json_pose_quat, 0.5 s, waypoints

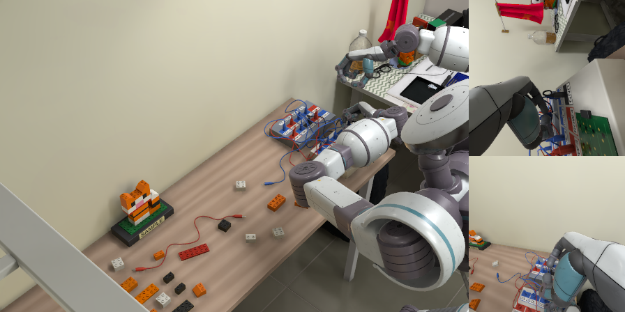R 636 -397 272, -1 57 -82, 100 1 0, 7, tips 25 39 133, 26 77 135, 9 54 93. L 651 -411 76, 69 45 -57, -61 78 -12, 0, tips 25 -44 134, 27 -69 136, 9 -56 78. Camera -244 1157 1560, 50 -54 -68, -74 -67 -1
{"right": {"position": [0.636, -0.397, 0.272], "rotation": [0.213, -0.671, -0.678, -0.211], "gripper": 0.007, "thumb": [0.025, 0.039, 0.133], "index": [0.026, 0.077, 0.135], "middle": [0.009, 0.054, 0.093]}, "left": {"position": [0.651, -0.411, 0.076], "rotation": [0.451, -0.313, 0.830, 0.100], "gripper": 0.000, "thumb": [0.025, -0.044, 0.134], "index": [0.027, -0.069, 0.136], "middle": [0.009, -0.056, 0.078]}}

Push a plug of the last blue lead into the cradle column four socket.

{"right": {"position": [0.636, -0.398, 0.272], "thumb": [0.025, 0.038, 0.133]}, "left": {"position": [0.651, -0.410, 0.072], "rotation": [0.464, -0.304, 0.825, 0.107], "thumb": [0.026, -0.054, 0.129], "index": [0.029, -0.060, 0.131]}}
